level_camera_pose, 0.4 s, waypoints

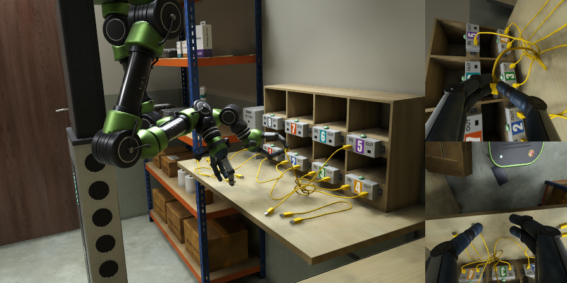R 27 418 1201, 24 96 12, -42 -1 91, 45, tips 0 -32 146, 12 31 147, -12 31 147. L 247 367 1358, 94 28 -20, -28 96 5, 5, tips 0 9 143, 12 -14 146, -12 -13 147. Base. Camera 1402, -1 23 97, 100 5 0
R507604550524596512458499591045t500500500i500500500m500500500 L562592590594528480472596505005t500500500i500500500m500500500 B500500500

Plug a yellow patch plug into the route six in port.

R507605550524596512458499591045 L573588595573497432512599508000t500475484i500523489m500526487 B500500501
